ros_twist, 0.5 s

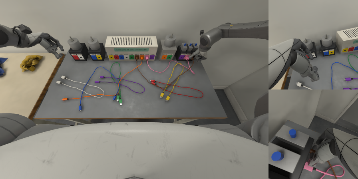R 686 -474 854, 26 32 -91, -3 -94 -34, 0, tips 18 39 121, 19 63 122, 7 49 67, -11 47 60. L 530 396 1047, 9 -33 -94, -96 -26 0, 13, tips 16 -30 122, 18 -72 123, 7 -47 80, -11 -43 71. Base. Head 0 62. Camera 119 0 1390, 47 0 -88, 0 -100 0

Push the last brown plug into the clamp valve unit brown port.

right_twist: {linear: {x: -0.001, y: 0.000, z: 0.001}, angular: {x: 0.00, y: 0.00, z: 0.00}}
right_gripper: {position: 0.007}
right_thumb: {thumb_x: -0.008, thumb_y: -0.073, thumb_z: 0.031}
right_index: {index_x: -0.013, index_y: 0.067, index_z: 0.037}
right_middle: {middle_x: 0.000, middle_y: 0.000, middle_z: 0.003}
right_ring: {ring_x: 0.000, ring_y: 0.000, ring_z: 0.002}
left_twist: {linear: {x: -0.001, y: 0.000, z: 0.000}, angular: {x: 0.00, y: 0.00, z: 0.00}}
left_gripper: {position: 0.014}
left_thumb: {thumb_x: 0.000, thumb_y: 0.000, thumb_z: 0.000}
left_index: {index_x: 0.000, index_y: 0.000, index_z: 0.000}
left_middle: {middle_x: 0.000, middle_y: 0.000, middle_z: 0.000}
left_ring: {ring_x: 0.000, ring_y: 0.000, ring_z: 0.000}
cmd_vel: {linear: {x: 0.000, y: 0.000}, angular: {z: -0.002}}
head: {pan: 0.00, tilt: 0.00}
